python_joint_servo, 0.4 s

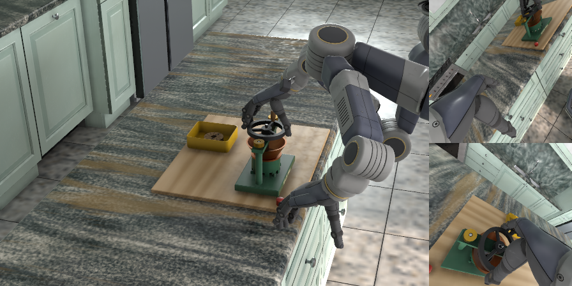R joints -3 22 2 110 -12 -96 16, 500 -221 1040, 1 3 -100, 94 -34 0, 96, tips 14 -17 120, 21 106 124, 4 106 125, -13 102 121, -28 101 104. L joints -21 100 102 122 -66 -101 -135, 369 290 1084, 0 0 -100, -82 57 0, 96, tips 15 12 123, 21 -105 124, 4 -106 125, -13 -107 122, -28 -104 102. Torso joints 697. Base. Camera 384 1392 1865, 14 -87 -47, -99 -14 -3
right.servo_j([-0.057, 0.381, 0.038, 1.924, -0.209, -1.674, 0.283])
right.gripper.move(0.096)
right.move_thumb(0.014, -0.017, 0.120)
right.move_index(0.021, 0.106, 0.124)
right.move_middle(0.004, 0.106, 0.125)
right.move_ring(-0.013, 0.102, 0.121)
right.move_little(-0.028, 0.101, 0.104)
left.servo_j([-0.372, 1.744, 1.782, 2.126, -1.154, -1.760, -2.363])
left.gripper.move(0.096)
left.move_thumb(0.015, 0.012, 0.123)
left.move_index(0.021, -0.105, 0.124)
left.move_middle(0.004, -0.106, 0.125)
left.move_ring(-0.013, -0.107, 0.122)
left.move_little(-0.028, -0.104, 0.102)
torso.move(0.697)
base.move(0.000, 0.000, 0.000)

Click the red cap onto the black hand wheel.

right.servo_j([-0.056, 0.393, 0.038, 1.927, -0.209, -1.689, 0.278])
right.move_thumb(0.015, -0.022, 0.117)
right.move_index(0.021, 0.116, 0.118)
right.move_middle(0.004, 0.116, 0.119)
right.move_ring(-0.013, 0.117, 0.115)
right.move_little(-0.027, 0.111, 0.098)
left.move_index(0.021, -0.106, 0.124)
